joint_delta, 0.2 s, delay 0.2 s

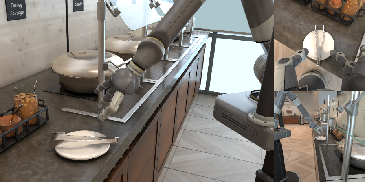R joints -54 19 13 125 5 0 77, 288 543 149, 18 56 -81, 95 -31 0, 71, tips 0 -48 176, 30 124 157, 0 46 178, -30 124 157. Torso joints 847. Camera -601 861 574, 84 -42 -35, -44 -90 5

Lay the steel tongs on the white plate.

done
